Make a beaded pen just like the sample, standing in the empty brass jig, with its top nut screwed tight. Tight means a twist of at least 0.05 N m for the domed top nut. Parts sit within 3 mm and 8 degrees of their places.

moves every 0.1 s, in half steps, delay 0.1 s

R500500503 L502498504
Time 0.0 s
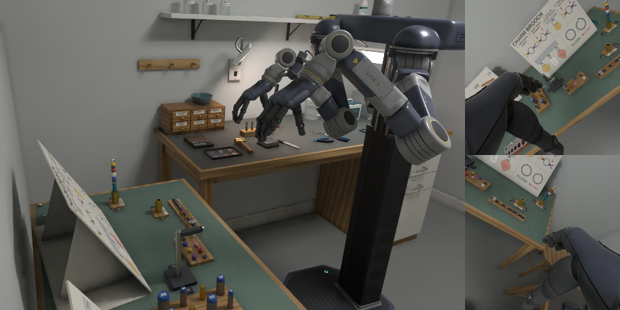C521 R521592572500600500407500464096t515488623i521606624m504606625r487607622l472604602e600593575 L532571470500600500593500536096t515512623i521394624m504394625r487393622l472396602e614569460

Rm500498500
Ri498500500m500481499r500489501l500498501
R503498503i496500500m500456485r500458494l502476507
Ri495500500m502444462r502436467l506446496
Rm502458456r503448447l507438468
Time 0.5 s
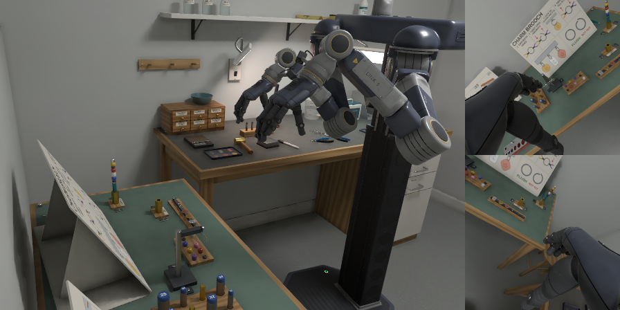C521 R521592572500600500407500464087t515488623i518605624m504573618r487578620l473590608e600593575 L532571470500600500593500536096t515512623i521394624m504394625r487393622l472396602e614569460

Ri498500500m502481468r502475456l504462454
Rl502488462
Rm500499494l500500484
Rt500501500i500499500m500500495r500501495l501500494
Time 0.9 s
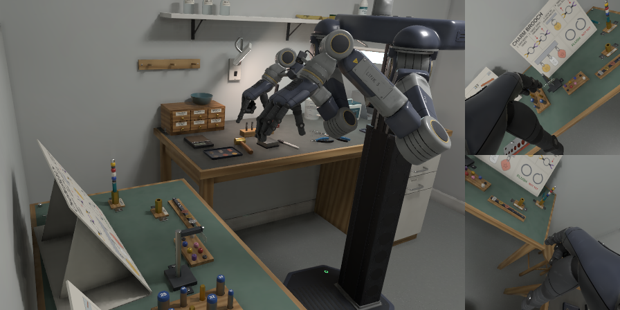C521 R521592572500600500407500464072t515488623i516605624m506543578r490539571l478539563e600593575 L532571470500600500593500536096t515512623i521394624m504394625r487393622l472396602e614569460

R500496516500494500500t500509501i499491501 L517496496
R497490537500486500500t500513501i500488501 L539492486
R493484557499478502500t500514500i500485496 L565486474
R490480576499470502500t500512494i500486490e416474472 L587482466
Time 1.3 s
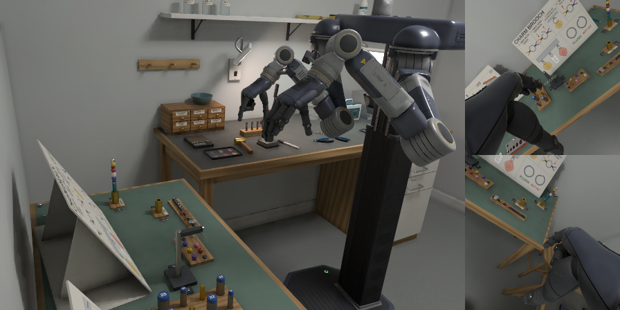C521 R521591577500600501410500457056t515498624i515595625m506543574r490540567l479539559e596592574 L537570468500600500593500536096t515512623i521394624m504394625r487393622l472396602e617570460

R492480577500470500500t500513486i501486483e405454460 L588482465
R492482567500474500500t501511484i501489487e411426447 L576484470e568494501
R490484560500476500500t501510488i501490493e417382434 L567486474e571484497
R492486562501476498500t501512494i501490498e410344439 L569486472e575480501
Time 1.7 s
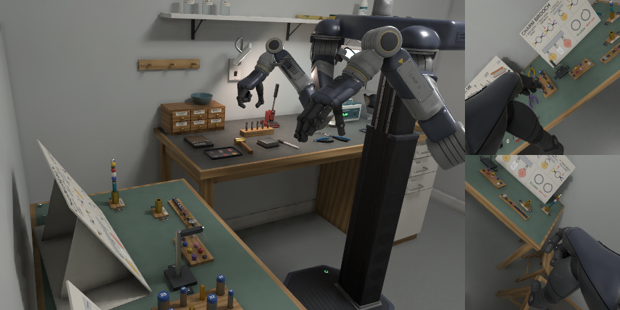C521 R518586594499600499422499438029t516515609i516575608m506543574r490540566l479539559e573574562 L557567459500600500593500536096t515512623i521394624m504394625r487393622l472396602e636570460

R494484566501472498500t501510498i501494500e400332466 L573486470e579482507
R493482570502470501500t501510499i501495500e391342504 L576484470e565492514
R490480579502468501500t500499499i500498499e391354538 L569484475e548500515
R489478586503466500500t500502498i501492497m500500498r500501498l500500499e397370565 L553488482
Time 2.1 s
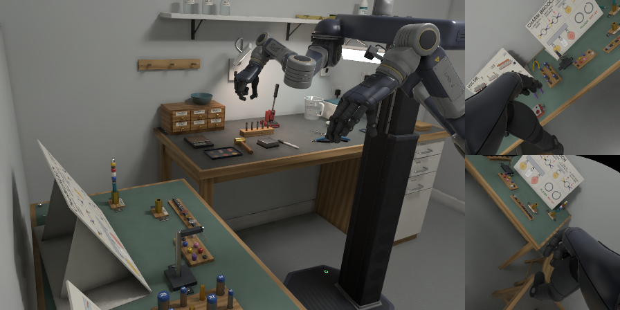C521 R517583607500600499435499424015t517526607i517568608m506543574r490540566l479539559e555547559 L571564452500600500593500536096t515512623i521394624m504394625r487393622l472396602e648568461

R488476587503464500500t500499500i500498500m500500501r500500499l500500501e411390582 L529494491
R488476587502464501500t500502501m500500501l500500501e426410589
R489478586500464500500t500500501i500500501r500500501l500500501e439428593
R491478582501466498500t500507498i501493497m500500498r500500498l500500498e456438588 L500498503
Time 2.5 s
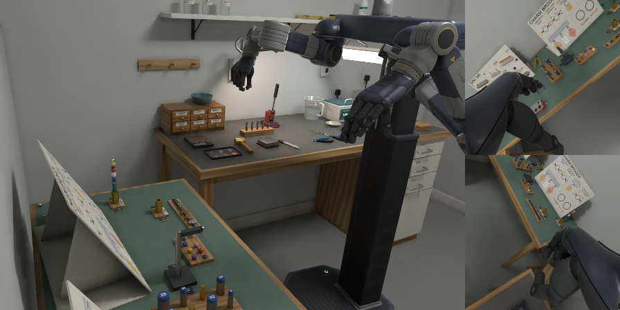C521 R514578626500600499458499409014t517526607i518565608m506543574r490540566l479539560e534522577 L576563450500600500593500536096t515512623i521394624m504394625r487393622l472396602e653569463

R494482569501472498500t500501500i500499500m500501500r500500501l501500500e472452573
R495486551502480501500t500501500i499502501e481472552
R499492528i499504502m500500501r500500501l500500501e491490526
R502498507500498500500e498498506
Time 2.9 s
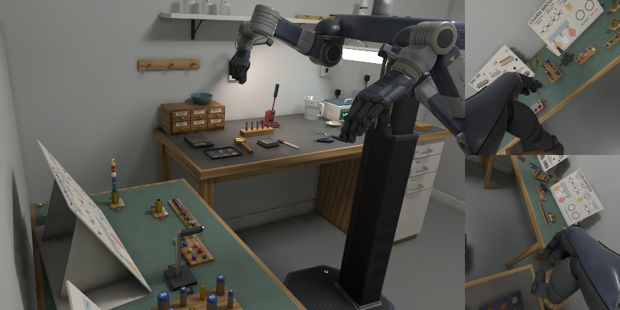C521 R512574639500600500476500403011t517528606i518564608m506544574r490540566l479539560e527511594 L576563450500600500593500536096t515512623i521394624m504394625r487393622l472396602e653569463

Re501500498
hold
B501500501
B505497506
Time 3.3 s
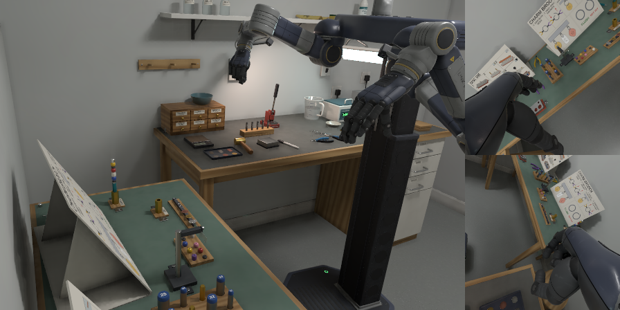C521 R512575639500600500476500403011t517528606i517565608m506543574r490540566l478539560e526511594 L576563450500600500593500536096t515512623i521394624m504394625r487393622l472396602e653569463

B513493514
B521490523
R492504503 B530486532
B537483540
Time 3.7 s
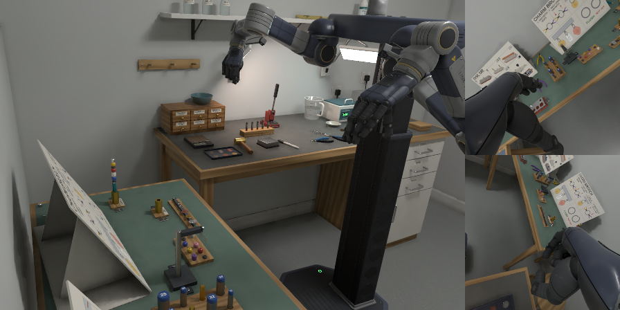C521 R503574633500600500481500402011t517528606i517565608m506543574r490540566l478539560e520511591 L577563448500600500591500541096t515512623i521394624m504394625r487393622l472396602e652568465

B544480547
B549478553
B553476558
B555476560
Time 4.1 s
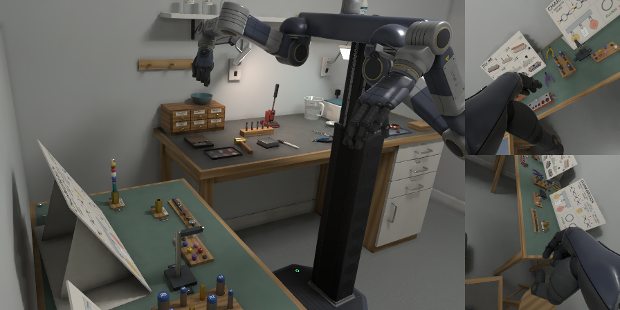C521 R473575614500600500496500400011t517528606i517565608m506543574r490540566l478539560e499511576 L575563443500600500584500554096t515512623i521394624m504394625r487393622l472396602e647568470

B557475561
B557475562
B555476561
B553477557
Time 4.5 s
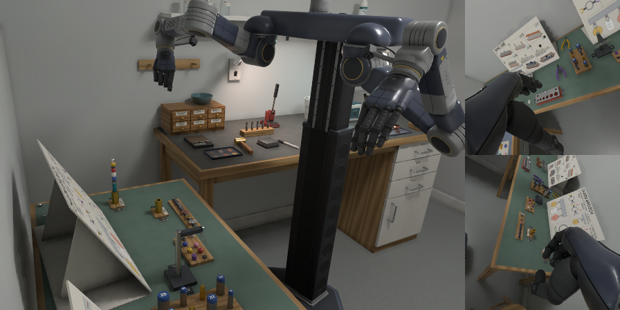C521 R442575584500600500516500401011t517528606i517565608m506543574r490540566l478539560e475511552 L574563435500600500572500569096t515512623i521394624m504394625r487393622l472396602e641569476

B549478552
B543480547
B537483541
B530486533
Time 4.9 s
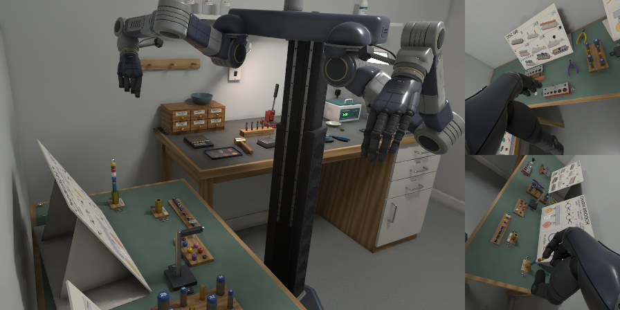C521 R421575555500600500531500405011t517528606i517565608m506543574r490540566l478539560e458511528 L575563429500600500560500580096t515512623i521394624m504394625r487393622l472396602e635569480

B522489524
B513493515
hold
hold
